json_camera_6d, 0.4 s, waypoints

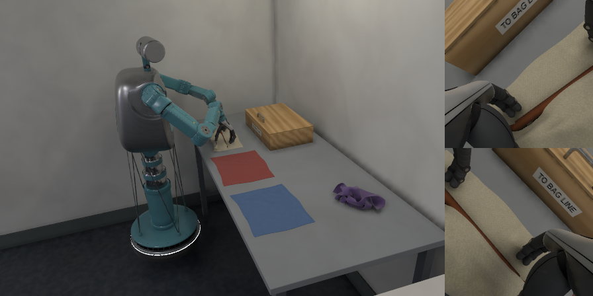R 7 -48 2195, -25 91 34, 93 12 35, 75, tips 15 2 125, 21 92 126, 4 92 125. L -31 -128 2364, -25 91 34, -93 -12 -35, 75, tips 15 -2 125, 21 -92 125, 4 -92 125. Base. Camera 963, -8 -89 -44
{"right": {"position": [0.007, -0.048, 2.195], "rotation": [-0.276, -0.405, 0.871, 0.928, 0.124, 0.351], "gripper": 0.075, "thumb": [0.015, 0.002, 0.125], "index": [0.021, 0.092, 0.126], "middle": [0.004, 0.092, 0.125]}, "left": {"position": [-0.031, -0.128, 2.364], "rotation": [0.274, 0.407, -0.872, -0.929, -0.124, -0.349], "gripper": 0.075, "thumb": [0.015, -0.002, 0.125], "index": [0.021, -0.092, 0.125], "middle": [0.004, -0.092, 0.125]}, "base": [0.000, 0.000, 0.000]}

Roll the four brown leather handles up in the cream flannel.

{"right": {"position": [0.004, -0.047, 2.195], "rotation": [-0.276, -0.406, 0.872, 0.928, 0.123, 0.351], "gripper": 0.075, "thumb": [0.015, 0.002, 0.124], "index": [0.021, 0.091, 0.126], "middle": [0.004, 0.091, 0.125]}, "left": {"position": [-0.034, -0.128, 2.363], "rotation": [0.273, 0.407, -0.872, -0.929, -0.124, -0.349], "gripper": 0.075, "thumb": [0.015, -0.002, 0.125], "index": [0.021, -0.091, 0.126], "middle": [0.004, -0.091, 0.126]}, "base": [0.000, 0.000, 0.000]}
